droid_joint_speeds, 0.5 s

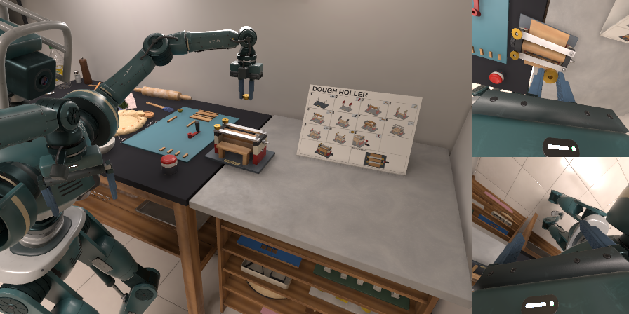R joints 152 40 -105 140 -37 77 -36, 199 -120 1133, 0 -1 -100, -84 -54 1, 110. L joints -44 142 27 48 -45 94 64, 532 466 1172, 0 0 -100, 95 -30 1, 25. Torso joints 403. Base. Camera 574 -620 1573, -6 85 -52, 100 7 0

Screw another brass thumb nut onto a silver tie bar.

[0.00, -0.01, 0.00, 0.00, 0.00, 0.00, 0.00, 0.00, 0.00, 0.00, 0.00, -0.01, 0.00, 0.00, 0.00, 1.00, 0.000, -0.002, 0.000, -0.216]
